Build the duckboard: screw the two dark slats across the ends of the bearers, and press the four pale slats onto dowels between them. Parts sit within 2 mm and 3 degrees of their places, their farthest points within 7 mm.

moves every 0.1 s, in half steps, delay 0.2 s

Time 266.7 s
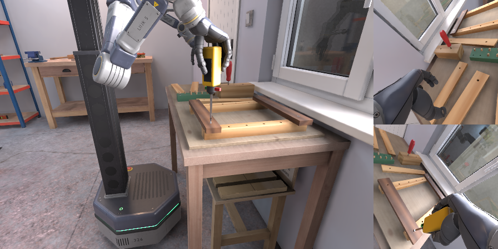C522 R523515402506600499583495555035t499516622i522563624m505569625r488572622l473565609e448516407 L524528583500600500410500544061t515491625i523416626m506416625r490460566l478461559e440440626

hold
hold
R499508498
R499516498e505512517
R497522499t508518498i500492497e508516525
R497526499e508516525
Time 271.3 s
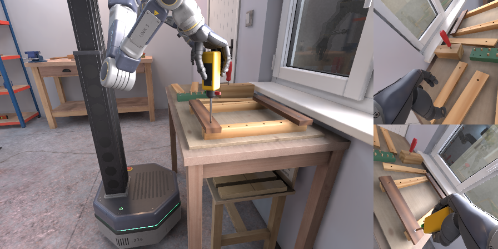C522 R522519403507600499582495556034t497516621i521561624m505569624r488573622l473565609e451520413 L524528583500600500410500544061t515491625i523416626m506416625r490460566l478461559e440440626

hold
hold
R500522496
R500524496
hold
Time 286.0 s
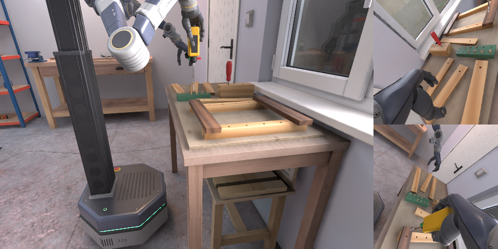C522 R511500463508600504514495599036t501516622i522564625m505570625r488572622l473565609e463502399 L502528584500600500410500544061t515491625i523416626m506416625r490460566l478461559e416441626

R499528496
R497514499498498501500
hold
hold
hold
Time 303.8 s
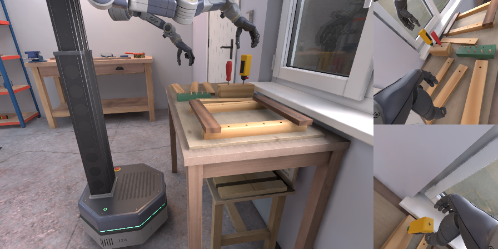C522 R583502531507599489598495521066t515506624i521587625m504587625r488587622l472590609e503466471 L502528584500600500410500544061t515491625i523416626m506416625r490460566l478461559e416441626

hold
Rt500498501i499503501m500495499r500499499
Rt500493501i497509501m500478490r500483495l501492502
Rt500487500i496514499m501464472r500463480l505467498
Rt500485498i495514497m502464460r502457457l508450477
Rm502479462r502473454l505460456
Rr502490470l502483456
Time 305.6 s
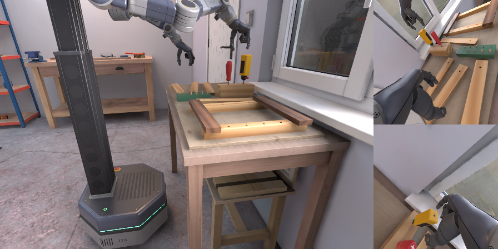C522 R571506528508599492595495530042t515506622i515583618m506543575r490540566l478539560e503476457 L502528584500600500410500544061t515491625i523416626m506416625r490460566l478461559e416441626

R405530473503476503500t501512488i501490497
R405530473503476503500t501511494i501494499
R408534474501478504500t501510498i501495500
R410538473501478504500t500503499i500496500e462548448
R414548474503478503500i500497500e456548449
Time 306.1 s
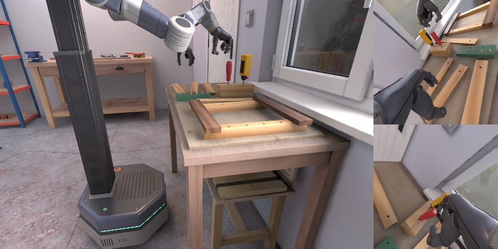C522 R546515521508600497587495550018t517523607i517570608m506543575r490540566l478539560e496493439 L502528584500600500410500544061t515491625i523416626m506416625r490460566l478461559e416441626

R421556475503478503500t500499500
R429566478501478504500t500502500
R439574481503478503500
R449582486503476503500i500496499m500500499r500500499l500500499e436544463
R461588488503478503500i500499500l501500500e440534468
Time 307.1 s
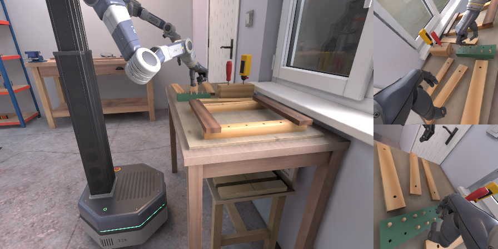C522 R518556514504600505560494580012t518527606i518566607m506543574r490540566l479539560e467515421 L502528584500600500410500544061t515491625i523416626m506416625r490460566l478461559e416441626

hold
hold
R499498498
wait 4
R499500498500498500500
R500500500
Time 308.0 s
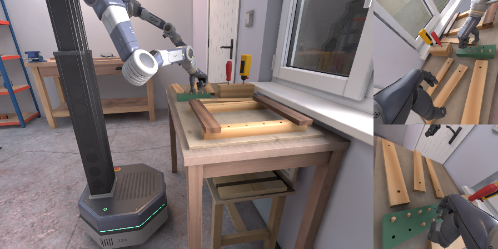C522 R518558514504600505559494580012t518527606i518566607m506543575r490540566l479539560e466516421 L502528584500600500410500544061t515491625i523416626m506416625r490460566l478461559e416441626

hold
hold
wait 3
R499510498t500505500i501496500
R499518496
R499518496i500496500
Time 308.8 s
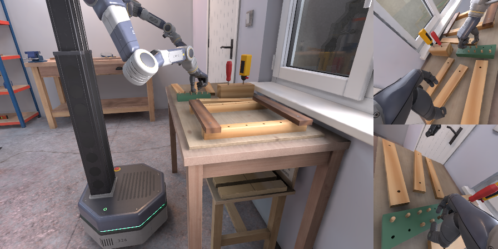C522 R518559514504600505559494581011t518528606i518566607m506543575r490540566l479539560e466515421 L502528584500600500410500544061t515491625i523416626m506416625r490460566l478461559e416441626

R499514498t500502500i500496500
R499508498i500496500
Rt500502500i501495500
Rt500503500i501495500
Rt500503500i500495500
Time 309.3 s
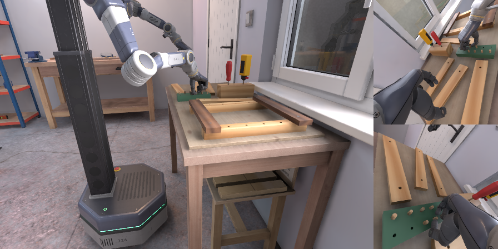C522 R518562514504600505559494581004t518532606i518560608m506543575r490540566l479539560e465516421 L502528584500600500410500544061t515491625i523416626m506416625r490460566l478461559e416441626

Rt500503500i500495500
Rt500499500i499500500
Rt500501498i500498498m500500499l500500499
R499496498t500505497i501495497m500500497r500500497l500500498
R499478498t501507496i502493496l500500497
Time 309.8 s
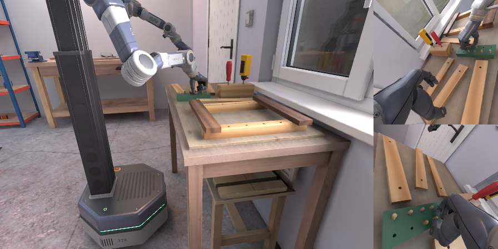C522 R518562514504600505559494581000t518534607i519555608m506543574r490540566l479539559e465516421 L502528584500600500410500544061t515491625i523416626m506416625r490460566l478461559e416441626

R499458498i501494497m500500497r500500497
R500444494500504500500t501508497i501493497m500500497r500500497l501501498
R505440485500506500500m500500497r500500497l501501498e520484492
R522452463500510500500m500500497r500500497l501501498
R540468437500514500500m500500497r500500497l500500498
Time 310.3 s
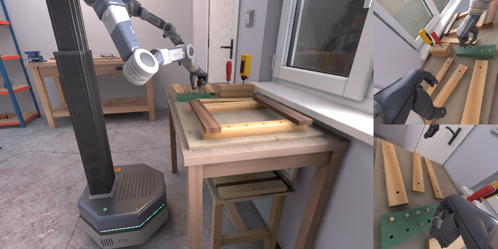C522 R519551513504600505561494579000t518536606i519554608m506543569r490540561l479540555e468514419 L502528584500600500410500544061t515491625i523416626m506416625r490460566l478461559e416441626

R550484420500514500500
R554496412500514500500m500500497r500501497l500500498
R555500412500516500500e486484465
R555498412500516500500
R555500412500516500500m500501498r499501499l500501499
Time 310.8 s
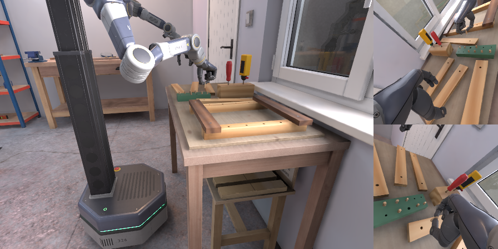C522 R533547492505600505571494570000t518536606i519554608m506543565r490541557l479540552e464511410 L502528584500600500410500544061t515491625i523416626m506416625r490460566l478461559e416441626

R555500412500516500500
R555498412500516500500
R555498412500514500500m500501499r500502499l500501499e506480476
R555500412500514500500e509478479
R555498412499516498500e509480486
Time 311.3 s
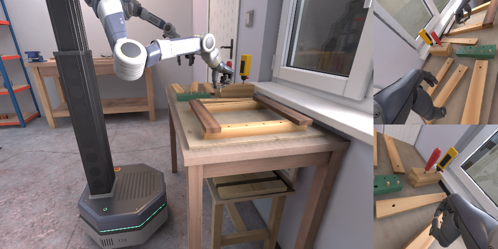C522 R548547467505600504581494559000t518536606i519554608m506545563r490542556l478542551e462506403 L502528584500600500410500544061t515491625i523416626m506416625r490460566l478461559e416441626

R554498414499516498500e513480489
R554498414500516500500e518480491
R556498413500516500500e521478494
R555498412499516498500e525478497
R555500412499516498500e528478500
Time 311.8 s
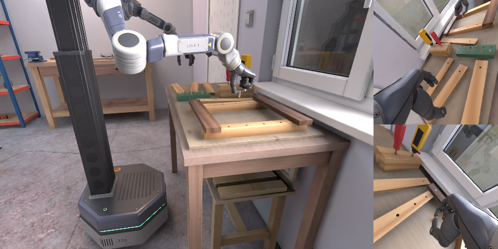C522 R562547444505600503588494547000t518536606i519554608m506545563r490543556l478542551e466501400 L502528584500600500410500544061t515491625i523416626m506416625r490460566l478461559e416441626

R554500414500516500500e533474502
R553498417500516500500
R552498419497514499500
R543502429497512499500
R534510444499512498500
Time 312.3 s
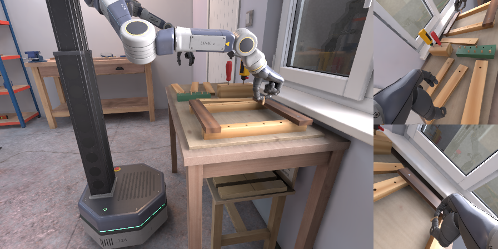C522 R578547420505600503594494533000t518536606i519554608m506545563r490543556l478542551e475494401 L502528584500600500410500544061t515491625i523416626m506416625r490460566l478461559e416441626

R523526461499510498500
R514538475500508500500
R505538490500506500500
R499530496
R497516499
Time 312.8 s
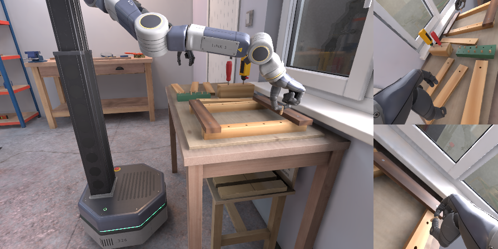C522 R586555408505600502597494524000t518536606i519554608m506545563r490543556l478542551e482492407 L502528584500600500410500544061t515491625i523416626m506416625r490460566l478461559e416441626

hold
hold
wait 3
R496498501
hold
R496498501
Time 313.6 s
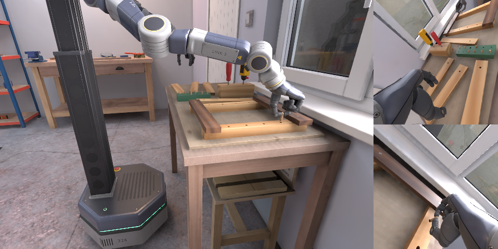C522 R586557408506600502597494524000t518536606i519554608m506545563r490543556l478542551e482493408 L502528584500600500410500544061t515491625i523416626m506416625r490460566l478461559e416441626

hold
hold
R498498501
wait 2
R498500501
R498504501
R498508501
R498508501
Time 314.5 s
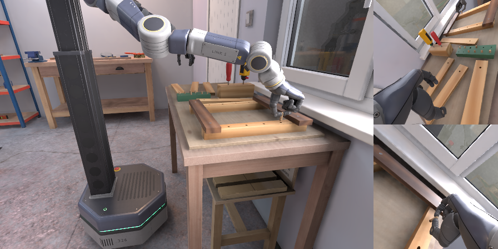C522 R586557408506600502597494524000t518536606i519554608m506545563r490543556l478542551e483493408 L502528584500600500410500544061t515491625i523416626m506416625r490460566l478461559e416441626

R498508501
R497508499
hold
hold
hold
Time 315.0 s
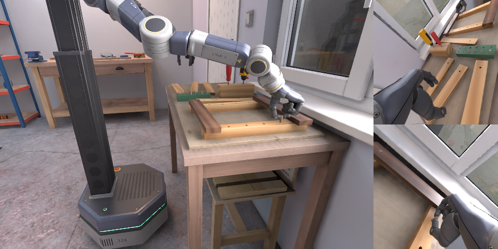C522 R586559408506600502597494524000t518536606i519554608m506545563r490543556l478542551e483493409 L502528584500600500410500544061t515491625i523416626m506416625r490460566l478461559e416441626

Rt501504499i501496498
Rt500501500i500499500
Rt500498500i500502500
Rt500497500i500503500
Rt500496500i499504500
Rt500495500i499508500m500499503r500499502l500499501
Rt500498500m500499506r500496504l501497503
Rr500499505l500498504
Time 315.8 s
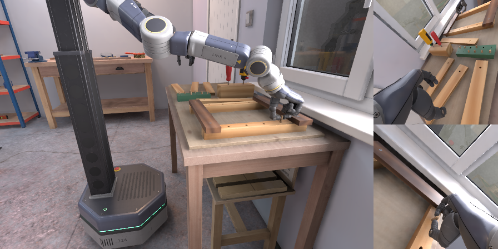C522 R586560408506600502597494524006t518531606i518559608m506545563r490543556l478542551e483493410 L502528584500600500410500544061t515491625i523416626m506416625r490460566l478461559e416441626

R496498500t500501500m500500506r500499503l501499506
R494496500m500500506r500501505l501499505
R496486500
R497472499m500500503l500500502
R488470496r500500502e487494477
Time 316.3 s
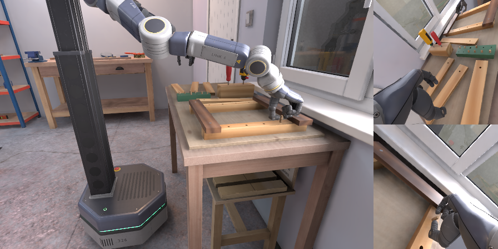C522 R585559408506600502597494524008t518531606i518563608m506544573r490541563l479539558e482493409 L502528584500600500410500544061t515491625i523416626m506416625r490460566l478461559e416441626

R468486491l500500501e469506469
R467504492
R481514495r500499501
R496520500
R498526501
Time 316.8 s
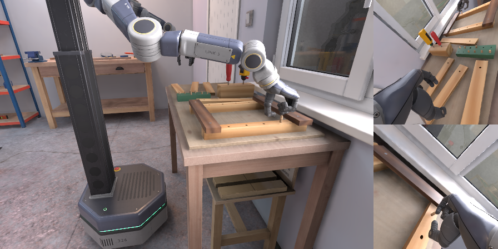C522 R580557406506600502597494524008t518531606i518563607m506544574r490540566l479539560e476495403 L502528584500600500410500544061t515491625i523416626m506416625r490460566l478461559e416441626

R496530501
R496532501i499501502
R496532501
R494530500i499502504
R494528500
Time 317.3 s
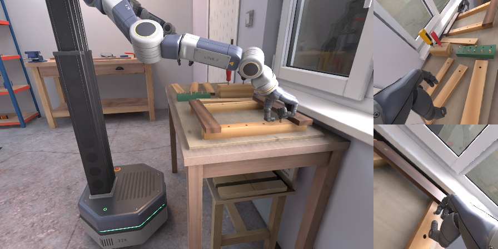C522 R581561407507600502597492524007t518531606i518561605m506544574r490540566l479539560e478496406 L501528584500600500410500544061t515491625i523416626m506416625r490460566l478461559e416441626

Ri499504505
Ri498505506
hold
Ri498506507
R491512499t500497500i497511507
R491492499i497513507
R491470510499496503500i497513505
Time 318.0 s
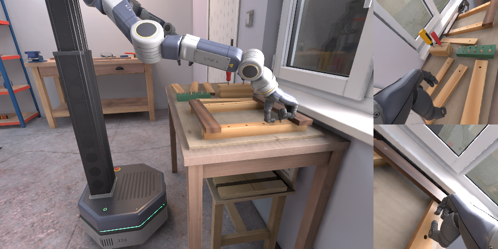C522 R581561407508600502597492524007t518530606i518562607m506544574r490540566l479539560e478496406 L502528584500600500410500544061t515491625i523416626m506416625r490460566l478461559e417442626

R488446529498492501500e483490474
R474446553498488501500i501498498e477494475
R460470578500484500500i501494496e475510486
R455490593501482502500i502493496e475520497
R455496597501484502500i501496498e479522502
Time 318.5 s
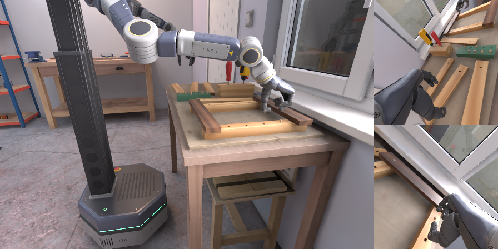C522 R575551418506600502594493532014t518527606i517570610m506544574r490540566l479539560e471497400 L502528584500600500410500544061t515491625i523416626m506416625r490460566l478461559e416441626

R456498597500484500500e483520505
R456498595500482500500e488516509
R454498596501482502500e494516511
R455496597502484499500e497516514
R456496597502484499500e502514516
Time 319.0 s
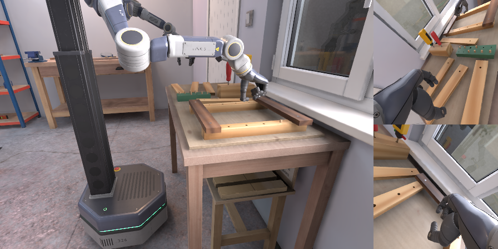C522 R565550443506600502589494546012t518528606i518566608m506544574r490540566l479539560e466502402 L502528584500600500410500544061t515491625i523416626m506416625r490460566l478461559e416441626

R456498595501484502500e507510519
R454498596501484502500e510510520
R455496597500482500500
R456498595500482500500
R456498595500484500500
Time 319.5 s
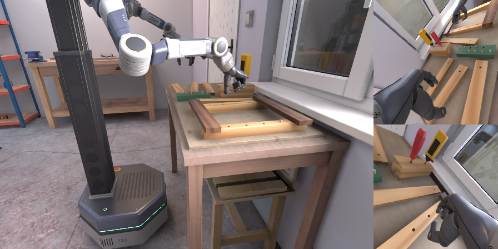C522 R553550470505600504580494559012t518528606i518566608m506544574r490540566l479539560e468506407 L502528584500600500410500544061t515491625i523416626m506416625r490460566l478461559e416441626

R454496596502484499500e522504530
R456496595502484499500
R458496594500484500500
R456498595500482500500
R458506585500484500500
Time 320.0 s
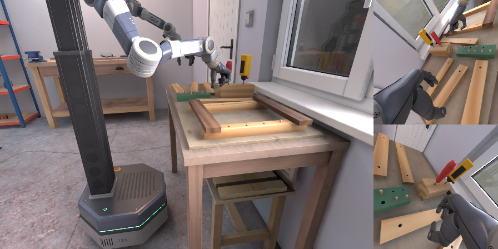C522 R541549497504600504570494571012t518528606i518566608m506544574r490540566l479539560e474507416 L502528584500600500410500544061t515491625i523416626m506416625r490460566l478461559e416441626

R466522567502488499500e520502535
R478534543502490499500e510504524
R490538519502492499500e500508515
R495532504
hold
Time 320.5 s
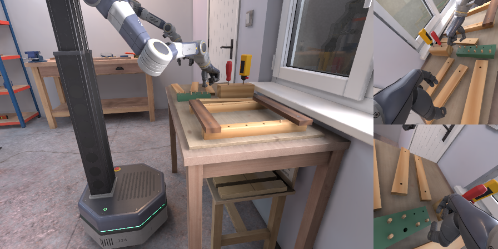C522 R533555516504600504560494580012t518528606i518566608m506544574r490540566l479539560e478509424 L502528584500600500410500544061t515491625i523416626m506416625r490460566l478461559e416441626

R499502496500500500500
hold
R499498498
hold
hold
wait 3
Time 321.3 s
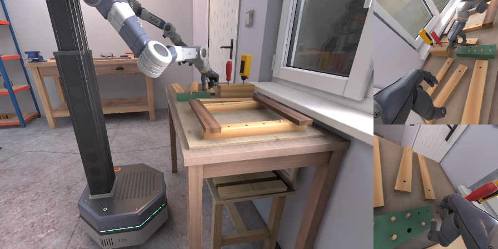C522 R533558516504600505559494580012t518528606i518566608m506544574r490540566l479539560e478509425 L502528584500600500410500544061t515491625i523416626m506416625r490460566l478461559e416441626

R499500496
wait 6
R499508498t500503500i500495500
R499518498
R497520499t500503500i500495500
R497514499t500503500i501495500
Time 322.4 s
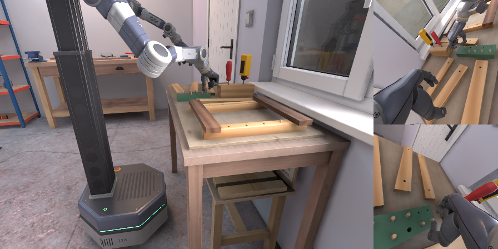C522 R533560516504600505559494580009t518530606i518563608m506544574r490540566l479539560e477510425 L502528584500600500410500544061t515491625i523416626m506416625r490460566l478461559e416441626

R499506498i501495500
Rt500503500i501495500
Rt500503500i500495500
Rt500503500i500495500
Rt500503500i500495500
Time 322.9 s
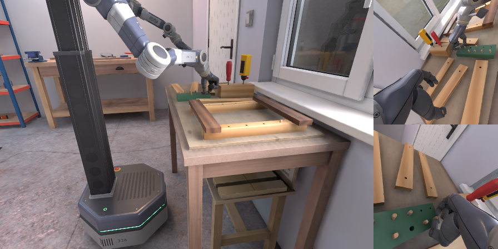C522 R533562516504600505559494580002t517533606i519557608m506544574r490540566l479539560e476511425 L502528584500600500410500544061t515491625i523416626m506416625r490460566l478461559e416441626

R497500499t500500499i500498498
Rt501503497i501496496m500500498r500500498l500501498
R497496499t501506496i501494495m500500497r500500497l501500497
R499478498t501507496m500500497r500500497l501501497
R499456498t500507497i501493497m500500497r500500497l501501497
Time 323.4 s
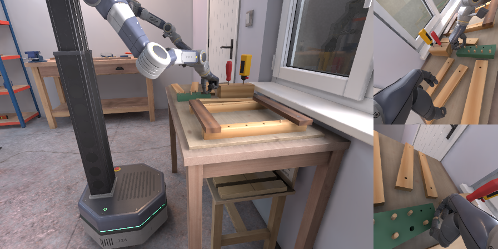C522 R533562516504600505559494580000t518535606i519554607m507544573r490540565l478539558e476511425 L502528584500600500410500544061t515491625i523416626m506416625r490460566l478461559e416441626

R502442493500502500500m500500497r500500497
R504438483500506500500t501507497m500500497r500500497l500500498e514480486
R513452456500510500500m500500497r500500497l500500498e502484471
R523470427500514500500e484494459
R530486407500516500500m500500497r500501497l500501498e472500455
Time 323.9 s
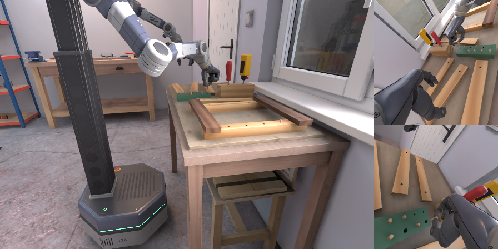C522 R535549512504600505563494578000t518535606i519553608m507544568r490540560l479540554e478507421 L502528584500600500410500544061t515491625i523416626m506416625r490460566l478461559e416441626

R533496399500516500500e465500456
R533498399500516500500m500500497l500501498e467498459
R533498399500518500500e470496462
R535498398500518500500m500501498r499501499l500501499
R535500398500516500500
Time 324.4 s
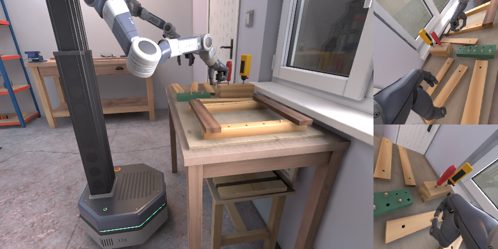C522 R543547487505600504573493568000t518535606i519553608m507544564r490541557l478541552e468507409 L502528584500600500410500544061t515491625i523416626m506416625r490460566l478461559e416441626

R533500399500516500500
R533498399498518501500r500502499e483488474
R534498401498518501500e490484476
R535498398500516500500e492486480
R535498398500516500500e493486481
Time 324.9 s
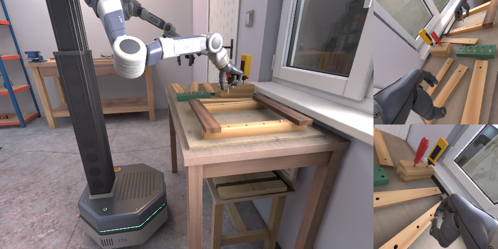C522 R552547459505600503584494555000t518535606i519553608m507545563r490543556l478542551e462505401 L502528584500600500410500544061t515491625i523416626m506416625r490460566l478461559e416441626

R533498399500518500500e498484484
R534498401500518500500e501484487
R534498401499516498500e506484489
R532498401499516498500e511482489
R531500404500516500500e514482492
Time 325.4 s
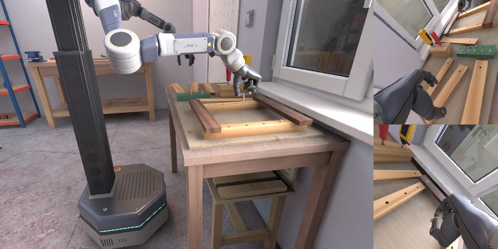C522 R562546431505600503591494540000t518535606i519553608m507545563r490543556l478542551e461501397 L502528584500600500410500544061t515491625i523416626m506416625r490460566l478461559e416441626

R528504418500514500500e518484497
R522510435497512499500e517488500
R515524456497512499500
R508538471500510500500
R501540487500506500500
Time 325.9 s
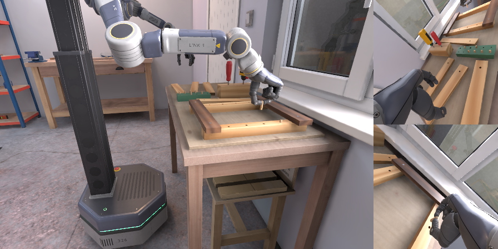C522 R570549407506600502596494527000t518535606i519553608m507545563r490543556l478542551e465497396 L502528584500600500410500544061t515491625i523416626m506416625r490460566l478461559e416441626

R499530498
R498516501
hold
hold
hold
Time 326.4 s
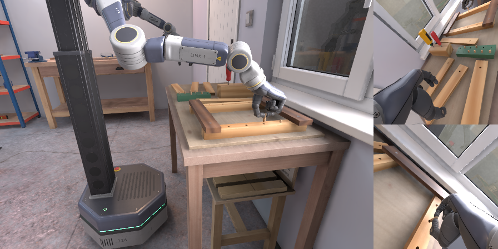C522 R571556405506600501597494524000t518535606i519553608m507545563r490543556l478542551e466499398 L502528584500600500410500544061t515491625i523416626m506416625r490460566l478461559e416441626

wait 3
R498498501
hold
hold
R498498501
hold
hold
R498502501
R496508501
R496510501
R498510501
R498510501
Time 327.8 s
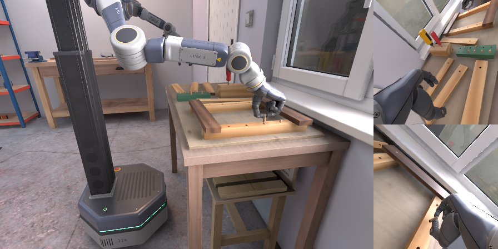C522 R570558406506600501597494524000t518535606i519553608m507545563r490543556l478542551e466500399 L502528584500600500410500544061t515491625i523416626m506416625r490460566l478461559e416441626

R498508501
R498506501
hold
hold
Rt501506498i501495497
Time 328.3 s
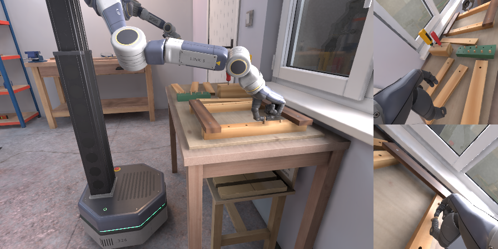C522 R571560406506600501597494524000t518535606i519553608m507545563r490543556l478542551e466500400 L502528584500600500410500544061t515491625i523416626m506416625r490460566l478461559e416441626

Rt500502499i500498499
Rt500499500i500501500
Rt500498500i500502500
R498500501t500496500i499503500
Rt500495500i499504500
Rt500495500i499508500m500499505r500498504l501498503
Rt500499501m500499506l500499503
Rt500501501m500500506r500498507l501498505
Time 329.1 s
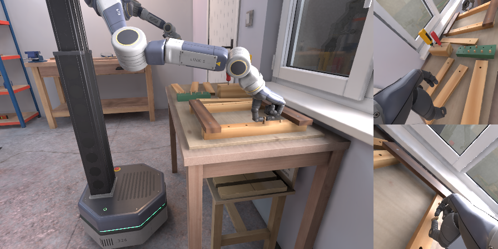C522 R571560406506600501597494524006t517530606i518558608m507545563r490543556l478542551e466500400 L502528584500600500410500544061t515491625i523416626m506416625r490460566l478461559e416441626

R496496500i500501500m499500506r500500504l500499503
R496492500t500501500m499500505r500500504
R497478499m500500502r500500502l500500502
R502466499m500500502r500500502
R512476504r500500502
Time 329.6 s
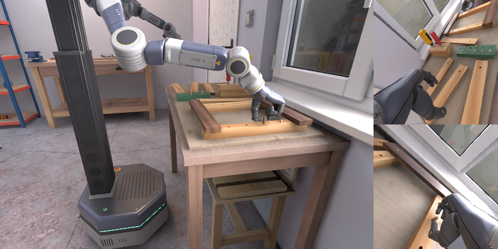C522 R570559406506600501597494524008t517530607i518563608m506544572r490541563l478540556e465500399 L502528584500600500410500544061t515491625i523416626m506416625r490460566l478461559e416441626

R522496506l500500502
R517510506m500500501r500499501
R505516502
R498522501l501499501
R496528500
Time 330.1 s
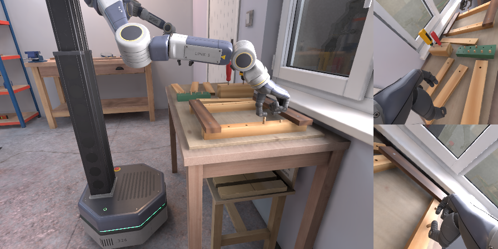C522 R574557407506600501597494524008t518531606i518563608m506544574r490540566l478540559e469498400 L502528584500600500410500544061t515491625i523416626m506416625r490460566l478461559e416441626

R497530499e505502507
R498532501
R498528501t500499503
R498526501
R498524501t500498504
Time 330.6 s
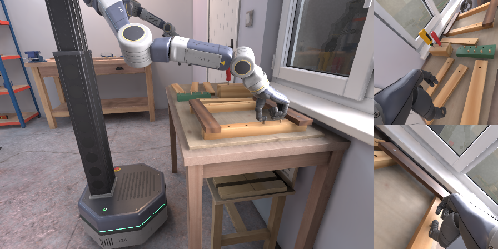C522 R574560407506600501597494524006t517532604i518563608m506544574r490540566l479539560e470499402 L501528584500600500410500544061t515491625i523416626m506416625r490460566l478461559e417442626

hold
Rt500497505
hold
Rt501496506
R497520499t500492506i499503500
R497502499t500491507
R494480502t500490506
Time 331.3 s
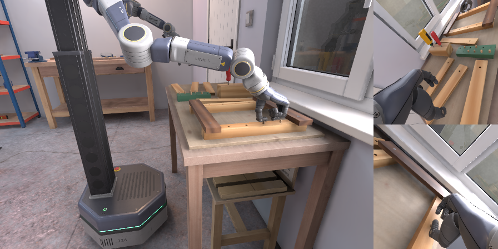C522 R574560407506600501597494524008t517531606i518565608m506544574r490540566l479539560e471499402 L501528585500600500410500544061t515491625i523416626m506416625r490460566l478461559e417442626

R486456518500494500500t501491504i500501500
R476440537501488497500t500498499
R465458563502486499500t500503497e477502485
R456484586500484500500t500504496e476512494
R455496597500482500500t500503498e478520504
